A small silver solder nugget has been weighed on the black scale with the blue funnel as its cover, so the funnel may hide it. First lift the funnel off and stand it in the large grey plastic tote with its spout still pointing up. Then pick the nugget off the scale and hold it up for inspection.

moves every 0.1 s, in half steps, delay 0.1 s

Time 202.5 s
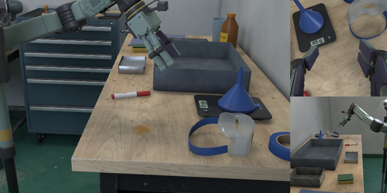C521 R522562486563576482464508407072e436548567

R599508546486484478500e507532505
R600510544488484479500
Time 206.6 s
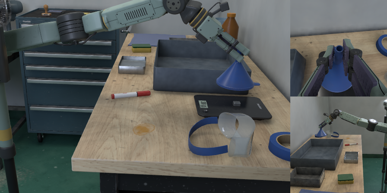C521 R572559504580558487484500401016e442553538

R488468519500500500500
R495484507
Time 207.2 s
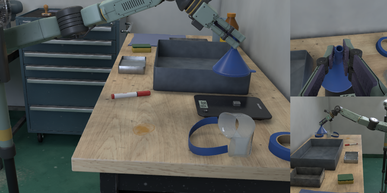C521 R570552508580558487484500401016e441549543

R498500520500498500500
R495500544500496500500
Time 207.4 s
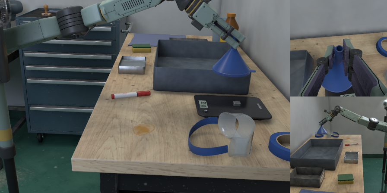C521 R569552509580558487484500401016e441549544

R492500574498496500500
R487500597498494500500
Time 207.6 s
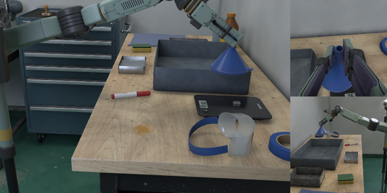C521 R569552514581558489486500401016e440549548

R485498609498494500500
R485498609498494500500
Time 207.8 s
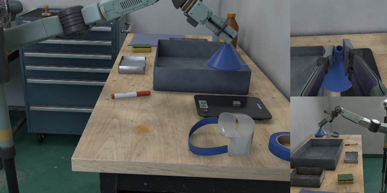C521 R567552526581558490489499401016e439550557

R485498611498494502500
R485500611498492502500e479512558
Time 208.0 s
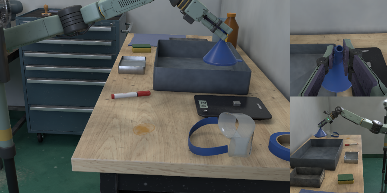C521 R566552538581558492491498400016e437551566

R485502609498492500500
R488512605498494500500
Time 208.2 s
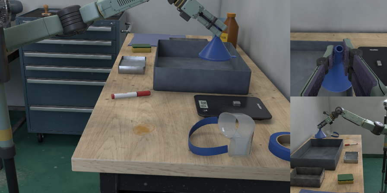C521 R564552551581558494494497400016e435552573

R487534595498494500500
R488560583500494500500
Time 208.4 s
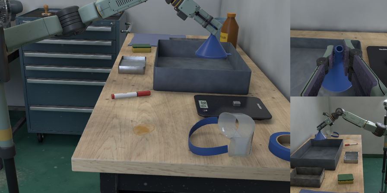C521 R563553562581558495496497400016e432554579

R494584556500496500500
R497596528
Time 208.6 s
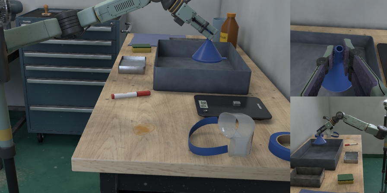C521 R562561570582558497498497400016e429558585

R499586510
R500566502
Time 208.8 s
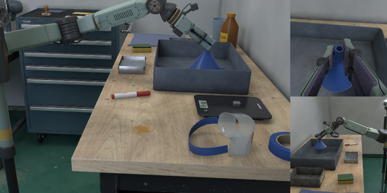C521 R562572573582558497499496400016e427564590

R500546498
R500528500
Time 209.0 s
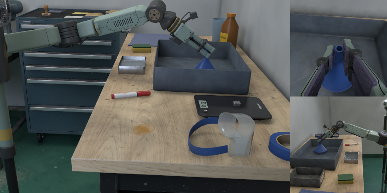C521 R562579572582558497499496400016e427568591

R500514502
hold
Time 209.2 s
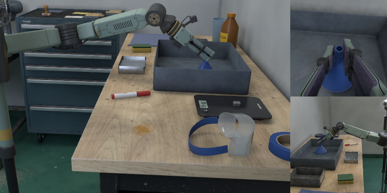C521 R562581573582558497499496400016e426570592

hold
hold
R500500500500500500530
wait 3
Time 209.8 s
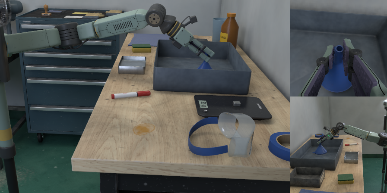C521 R562581573582558497499496400016e426570592

hold
hold
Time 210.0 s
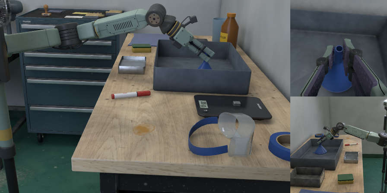C521 R562581573582558497499496400019e426570592

hold
hold
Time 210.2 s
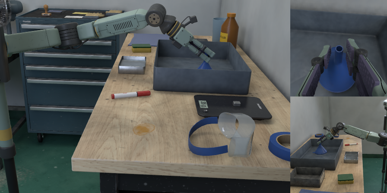C521 R562581573582558497499496400034e426570592

hold
hold
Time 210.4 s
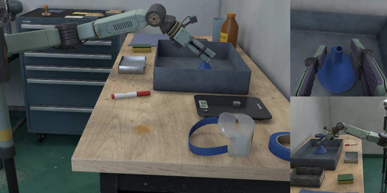C521 R562581573582558497499496400046e426570592

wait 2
R486488500
R470472501
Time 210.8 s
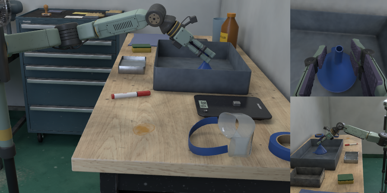C521 R562581573582558497499496400046e426570592

R454450497
R445440488500500502524e472480529
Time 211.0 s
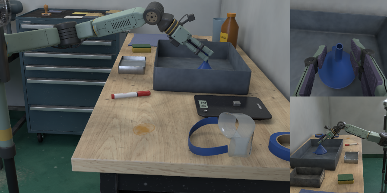C521 R558578573582558497499496400046e424569595

R459450457498502504500
R483470424495502506500
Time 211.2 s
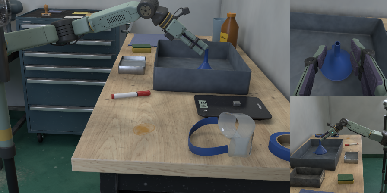C521 R552572572582558497499497400046e421567598

R505490402495502507500
R516498395495502507500
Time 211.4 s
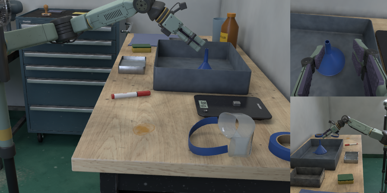C521 R550568564580559495498495400058e422565597

R520502396495502507500
R520504398495502507500
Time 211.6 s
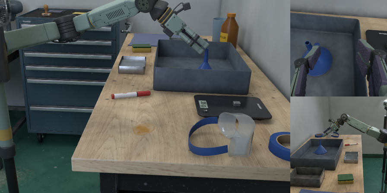C521 R552568552579561494498493400070e426563591

R520504398495502507500
R520502398495502507500
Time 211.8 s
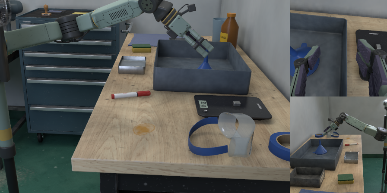C521 R554569541577564492497491400070e431561584

R519504402495502507500
R520510398495504507500
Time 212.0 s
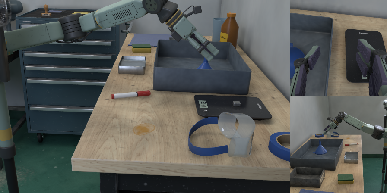C521 R556569530575566490497489401070e435559576

R521522406497502506500
R520538414498502504500
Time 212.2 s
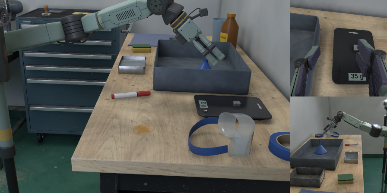C521 R558570519572568488496487401070e438558566

R519560436498502504500
R519574456
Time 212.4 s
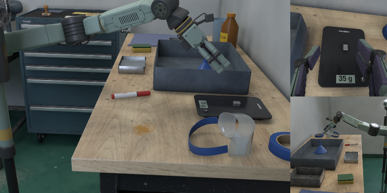C521 R560574509571569487495486401070e441559558

R515562478498500500500
R507542491
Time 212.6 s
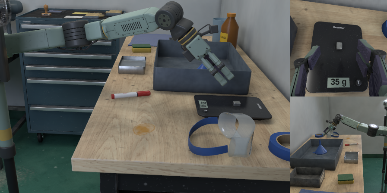C521 R562582504570570486495486401070e442562553

R502522498
R500506500
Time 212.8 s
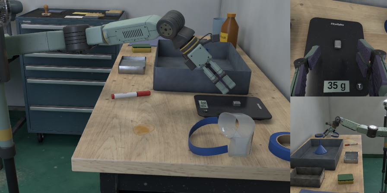C521 R563587503570570486495485401070e443565553

hold
hold
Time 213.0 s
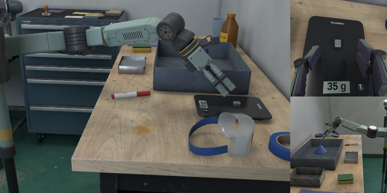C521 R563588502570570486495485401070e443565553

R512512499500500500470
R527524497
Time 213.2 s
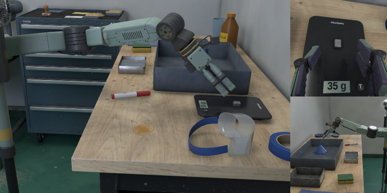C521 R563588502570570486495485401070e443565553

R535532494498500498500
R537534494
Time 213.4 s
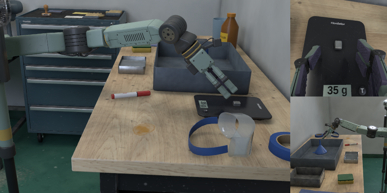C521 R566590502570570486495485401066e443566549

R529528495
R519516494
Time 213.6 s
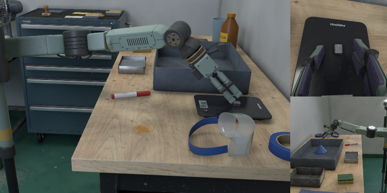C521 R570594502571569485495484401050e444567544

R508506499
R502502500
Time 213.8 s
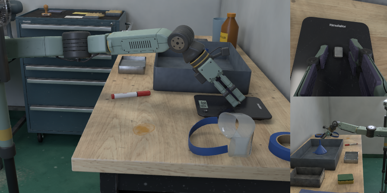C521 R572596501571569485495484401040e444567539

hold
hold
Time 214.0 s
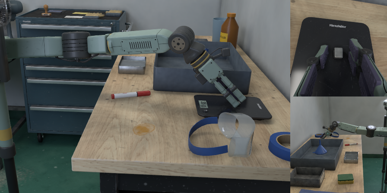C521 R572597501571569485495484401040e444568538

R500500500500500500460
hold
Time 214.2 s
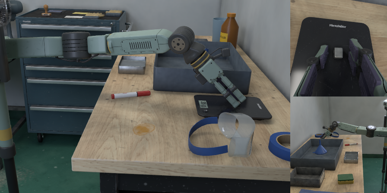C521 R573597501571569485495484401040e444568539

hold
hold
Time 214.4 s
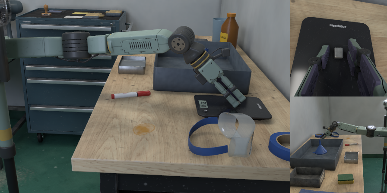C521 R573597501571569485495484401032e444568539

hold
hold
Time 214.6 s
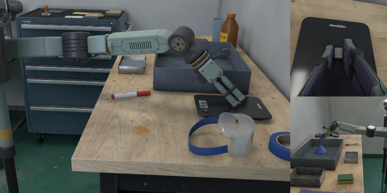C521 R573597501571569485495484401018e444568539

hold
hold
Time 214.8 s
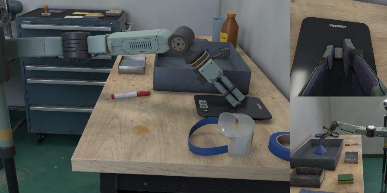C521 R573597501571569485495484401017e444568539

hold
hold
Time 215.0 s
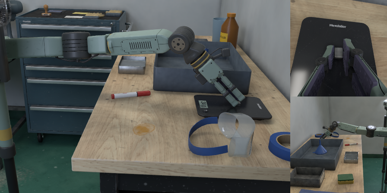C521 R573597501571569485495484401017e444568539

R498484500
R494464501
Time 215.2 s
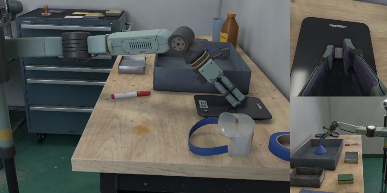C521 R572596501571569485495484401017e444568539

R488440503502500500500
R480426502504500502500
